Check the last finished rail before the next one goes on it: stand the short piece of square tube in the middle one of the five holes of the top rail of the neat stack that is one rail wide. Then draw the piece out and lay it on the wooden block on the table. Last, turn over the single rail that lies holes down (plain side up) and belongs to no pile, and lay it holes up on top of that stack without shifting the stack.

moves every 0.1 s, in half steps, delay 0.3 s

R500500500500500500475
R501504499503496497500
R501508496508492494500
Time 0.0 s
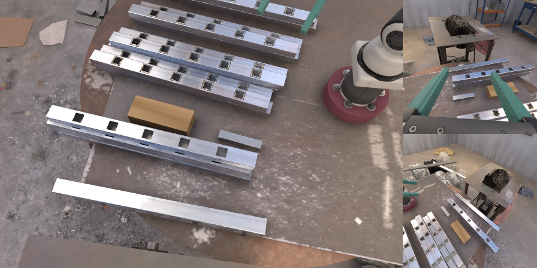C566 R534612360450540423416500554080

R502520491518482489500
R504530487531472485500
R504540484543464480500
R504548484550460478500
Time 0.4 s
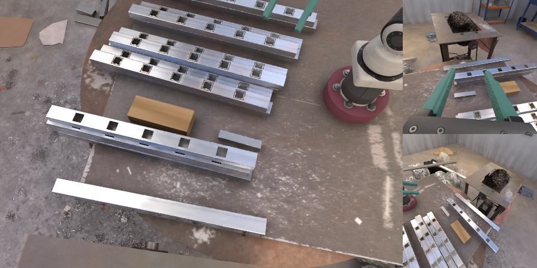C566 R534614359455545423414500551055

R504552484556458481500
R502550486559458483500
R500550489560460490500
R497550489561462496500
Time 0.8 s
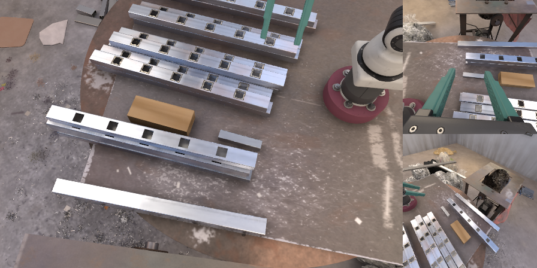C566 R535623356484574434403502525055

R494550486561460502500
R491550486561458507500
R488548486559458513500
R485548484556456519500
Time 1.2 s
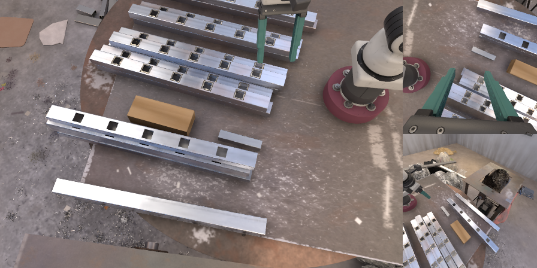C566 R535634353505596473400503496055

R482548481552454523500
R481548477548450525500
R479550473544446527500
R476554470539442528500
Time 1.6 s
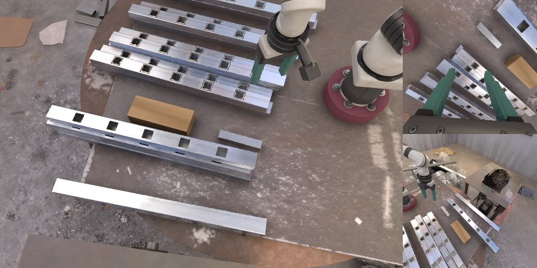C566 R532645349495598517406501465055

R476558464531440528500
R476566459522438526500
R481574458513444518500
R487584464506456508500
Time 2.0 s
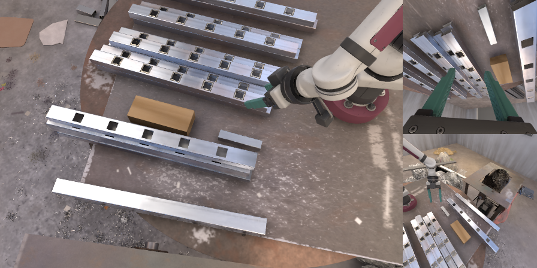C566 R527656343464585539428501430055

R493584478500472503500
R498576490497486500500
R501558499496496499500
R500538503
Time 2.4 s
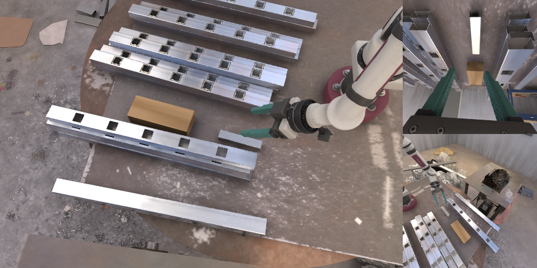C566 R523673335441576529458502409055

R500520503
R499508501499500499500
hold
hold
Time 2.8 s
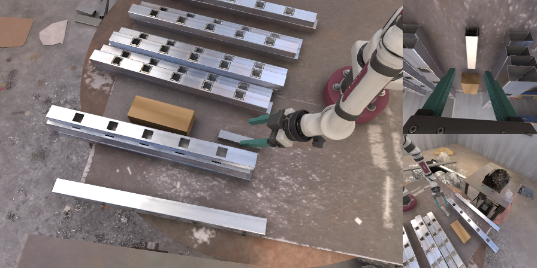C566 R523684334440576525461501408055

R500500500500500500489
R500510500
R500522500
R500540500
R500552500
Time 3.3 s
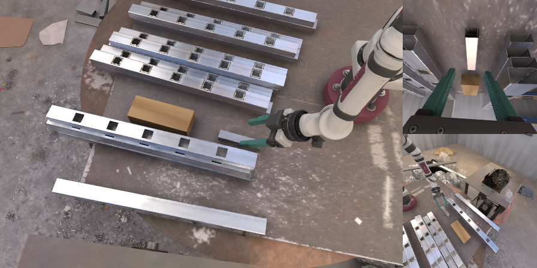C566 R523684334441577525461500408055

R501550501
R501542501
R500528500
R500516500
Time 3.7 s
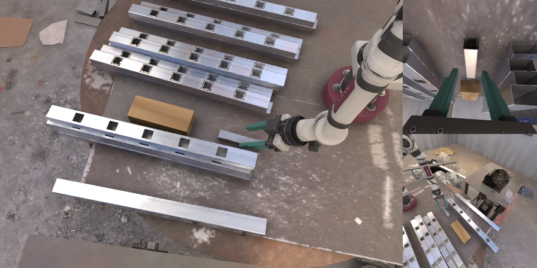C566 R523692334441577525461501408044

hold
R500502500
hold
R500500500500500500460
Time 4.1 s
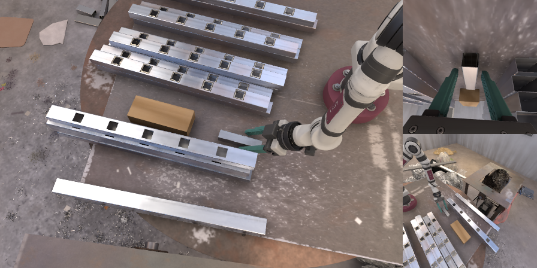C566 R523699334441576525461500408044

R500500500500500500460
R500500500500500500460
R500500500500500500463
hold
hold
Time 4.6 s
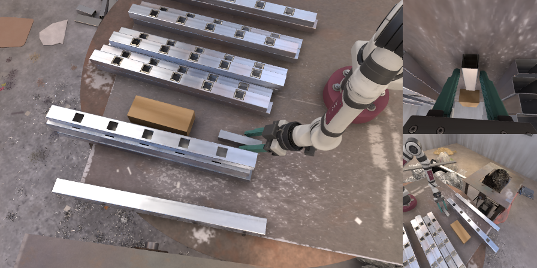C566 R523699334441577525461500408030

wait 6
R499492499
R496480499
R489458500
R480436498501500501500
R472420498
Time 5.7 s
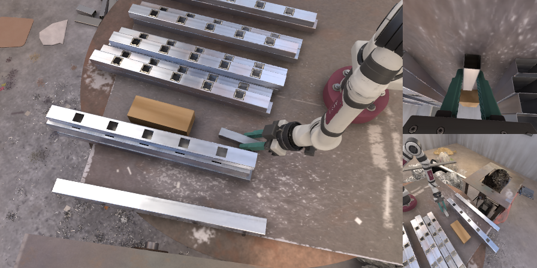C566 R523699334441577525461500408024

R466410499504498501500
R462414497511488500500
R460426496520476496500
R459442495532460494500
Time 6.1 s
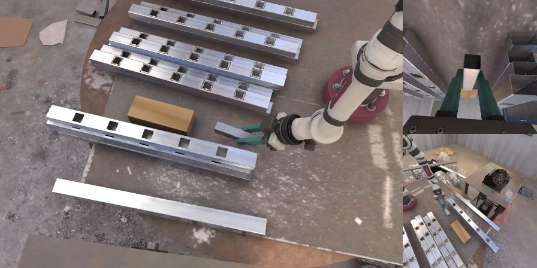C566 R519686334441577525462500408024

R457454496545446492500
R456462498552438491500
R456466498556436489500
R456470495559438489500
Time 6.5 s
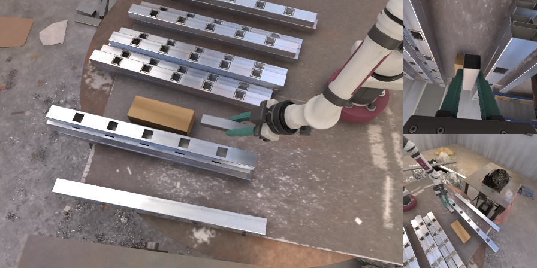C566 R511670333439575525479515403024

R456470495562438489500
R455472496563440490500
R455474496563442490500
R453476495565444489500
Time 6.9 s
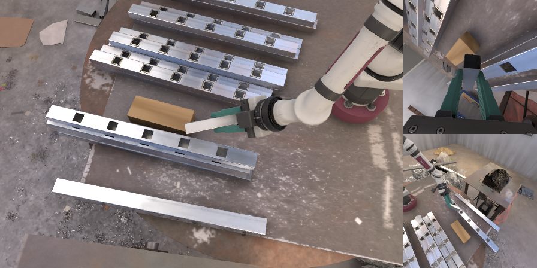C566 R501663332433570525524552418024

R452478496566444487500
R452482496567446486500
R452486496567448486500
R450490495569448484500
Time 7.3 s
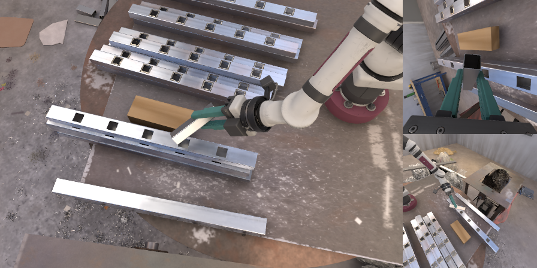C566 R491657331428564526556576467024

R450492495569450484500
R449496496570452483500
R452500496570452483500
R452502496571452481500
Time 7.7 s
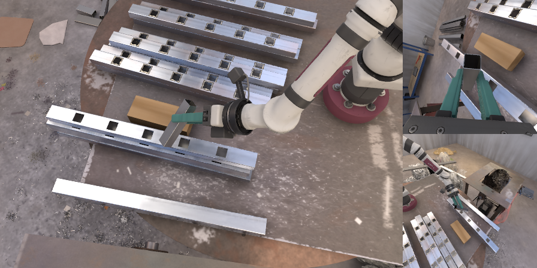C566 R481654330424559528565570529024

R452504496571454481500
R455506496566460482500
R460506496559464483500
R472504496545472487500
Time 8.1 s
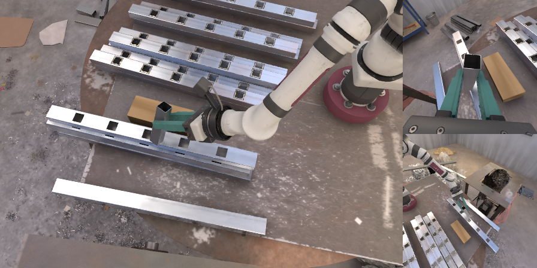C566 R470654329422554531553532579024

R481504497528482493500
R490502499513492498500
R497500500
hold
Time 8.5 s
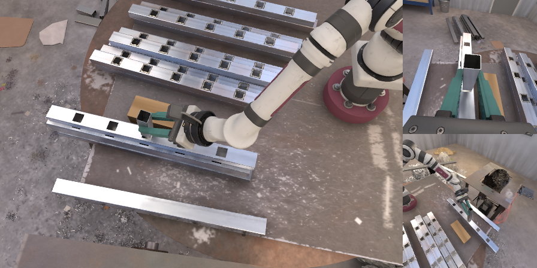C566 R461655329420550533531489594024

hold
R501502499
R501506499
R503510500501500499500
R503512500
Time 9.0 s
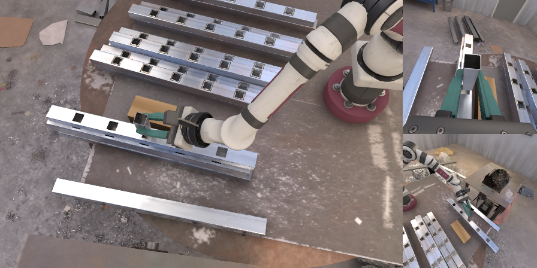C566 R460656329419549533528483595024

R501512499
R501510499
R503508494
R505504491499498499500
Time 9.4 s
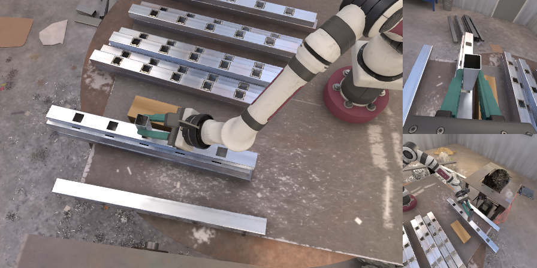C566 R461657328419549533528482594024

R503502494494498497500
R499500501490498493500
R496500507487500493500
R496502510487502493500
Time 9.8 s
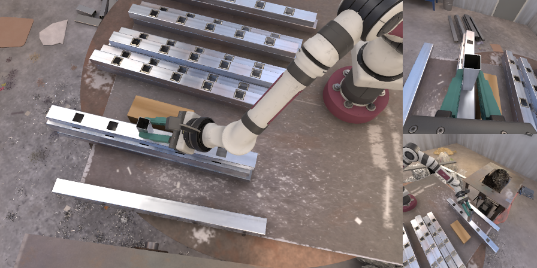C566 R461659327419549532527483595024

R496502510487502493500
R495500509488502492500
R495502509490502493500
R496502507490502493500
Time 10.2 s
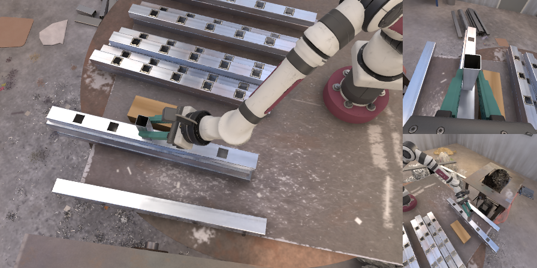C566 R461660328422556527526490596024

R498502509491500495500
R496504507494500497500
R497508506496500499500
R499510504
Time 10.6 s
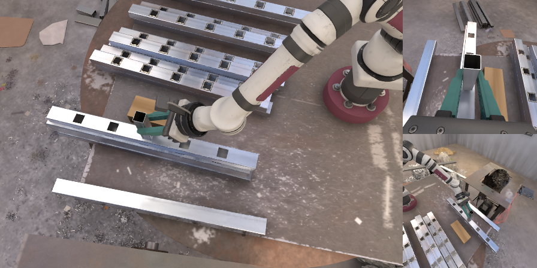C566 R460660330425562523527497596024

R499510501
R499512501
R500512500
R500512500
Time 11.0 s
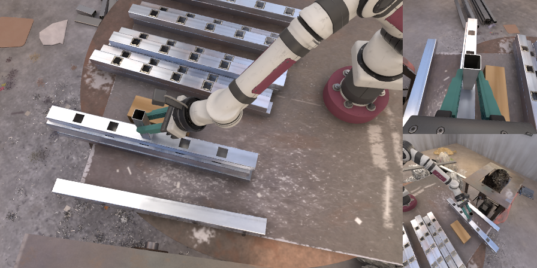C566 R459661331426564520527501596024

R500508500
hold
hold
R501500501500500500532
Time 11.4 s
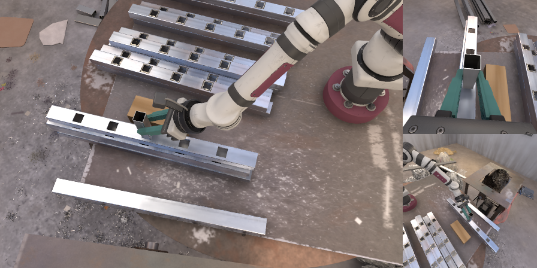C566 R459664331426564520527500596024

hold
R500500500
hold
hold
hold
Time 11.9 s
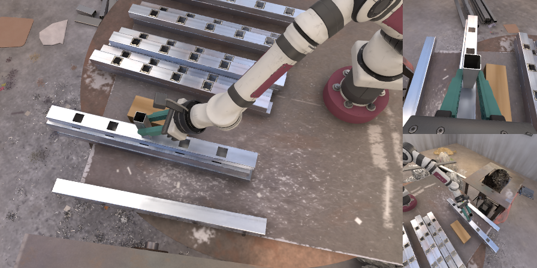C566 R459664331426564520527500596031

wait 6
R500500500500500500460
R500500500500500500460
R500500500500500500460
R500500500500500500460
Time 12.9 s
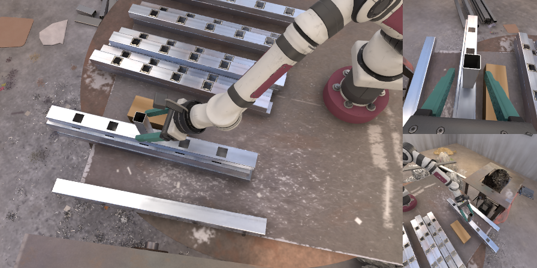C566 R459664331426564521527500596056

R500500500500500500472
hold
R500496500
R500490500
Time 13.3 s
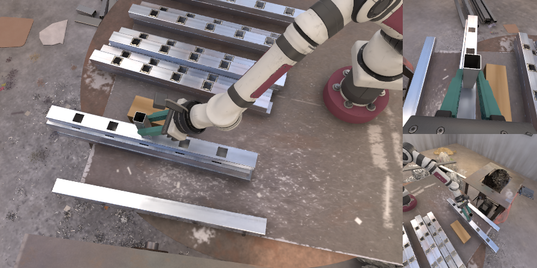C566 R459664331426564520527500596024

R500480500
R500472500
R500470500
R500474500
R500484500
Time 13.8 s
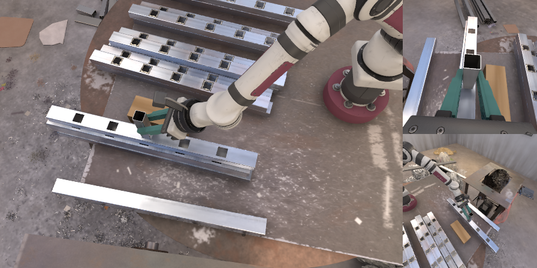C566 R459662331426564520527500596024

hold
hold
hold
R500494503497502500500
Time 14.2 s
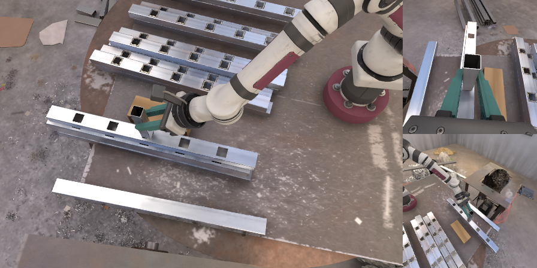C566 R459657331426564520527500596024

R502488504490508502500
R505484510475522507500
R508484518459536512500
R510486525450546513500
R512490528443552515500
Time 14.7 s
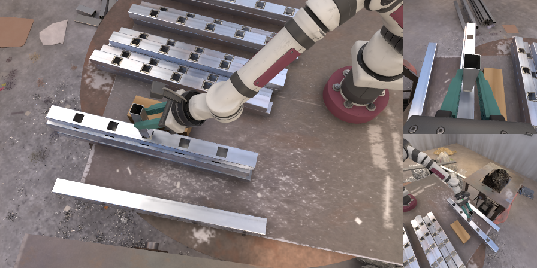C566 R459656332426565520529503596024

R514498529440554515500
R512508528441556514500
R511514526440558512500
R511520526440558512500
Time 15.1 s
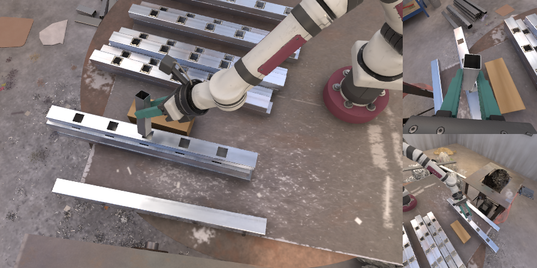C566 R461653337427565520555539574024

R509526522440558512500
R509530519441558511500
R509530517442558512500
R509530517442558512500
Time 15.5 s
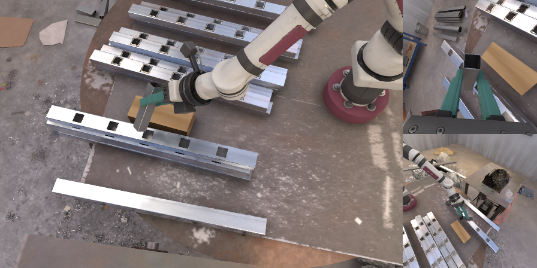C566 R464656342429567521570568522024

R508530515442560512500
R509532514442560509500
R508532512444560511500
R508532512444562511500
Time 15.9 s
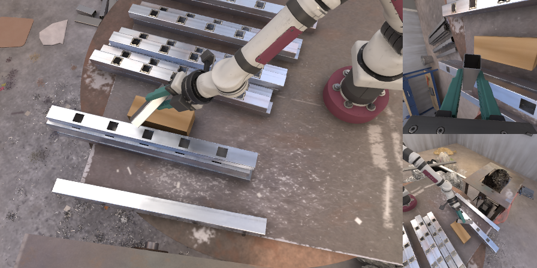C566 R465662346432570521561570463024

R508532512445562512500
R508532512445562512500
R506532511447562511500
R506536511452558510500
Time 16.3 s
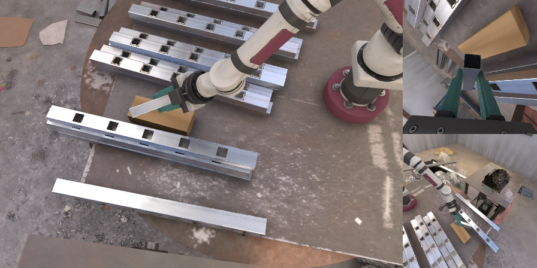C566 R467669349436574521527547416024

R505542507463544507500
R503548506476528505500
R502546504489514503500
R501538501
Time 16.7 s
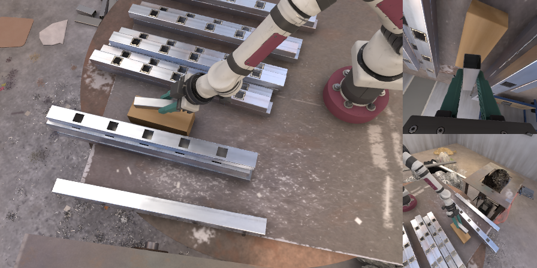C566 R468676352439576520482512402024

R501524499
R500512500
R500504500
hold
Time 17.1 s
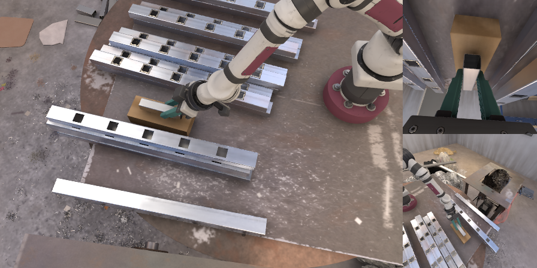C566 R469686352440577520469501405024

hold
hold
R500500500499500501526
hold
hold
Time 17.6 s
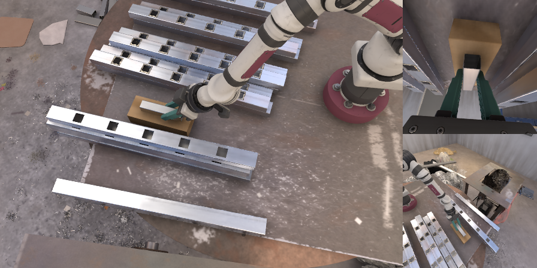C566 R469688352440577520470501405024

hold
hold
hold
hold
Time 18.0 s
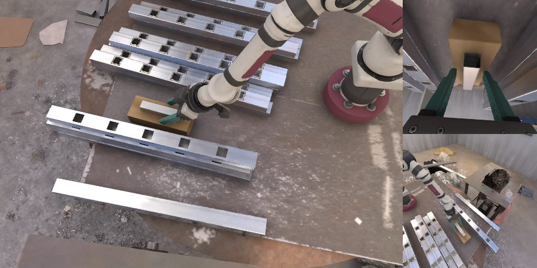C566 R469688352439577520469500405050

hold
R501490499
R504476496501500499500
R509454490
R513436482
R526432469
R536438455500500500514
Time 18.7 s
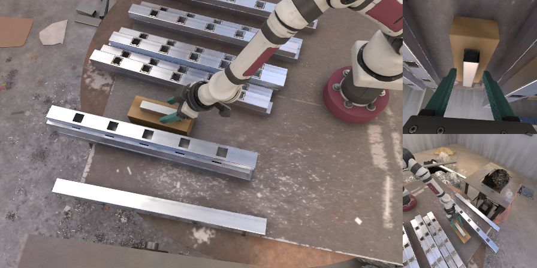C566 R469684352440577520470501405050

R550452440501500501500
R559468427501498501500
R565482421503496503500
R567490418503496503500
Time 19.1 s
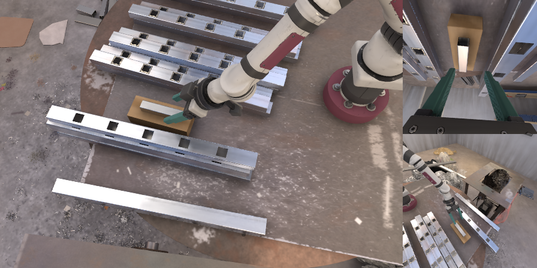C566 R476670344439577520470501405062

R567496418503494503500
R569502416503494503500
R569504416502492504500
R569506416500492506500
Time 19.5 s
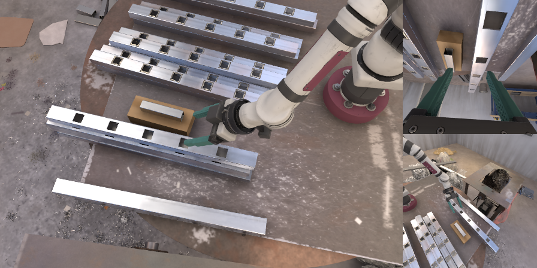C566 R490666327437575520472502404064

R567504415500492508500
R567504415500490508500
R567506415498490509500
R565512418498492509500
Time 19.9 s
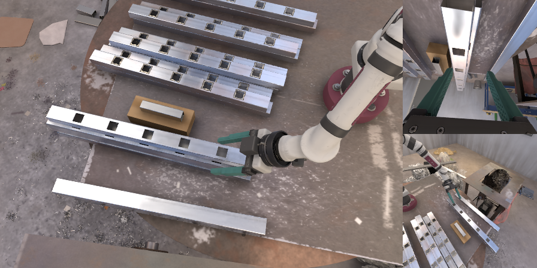C566 R505667310433572518477503403064

R559526424499494510500
R552544431500498511500
R546564442502500510500
R542576449502502510500
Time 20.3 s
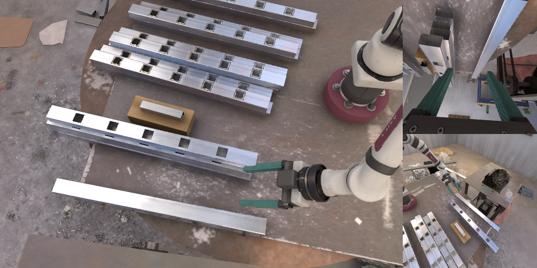C566 R519668293427566514482501402064

R535576456502502510500
R531568463499502510500
R522550474499500507500
R513532482499500504500
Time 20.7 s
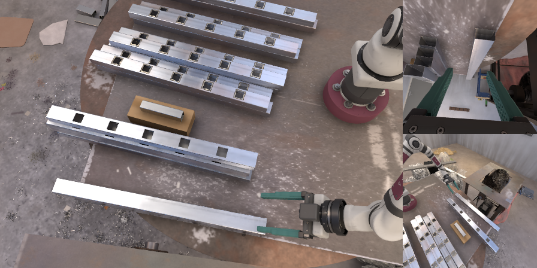C566 R529682281422560516481502402064

hold
R503504497
hold
hold
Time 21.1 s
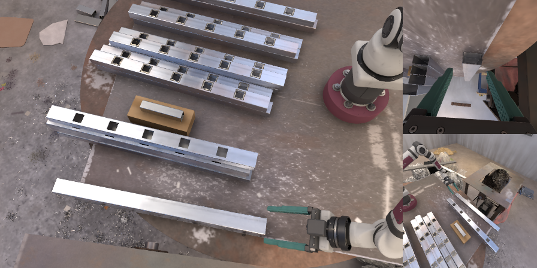C566 R533691276419556518479501402064

R493510502500500500492
R485520502
R478530504
R476536505
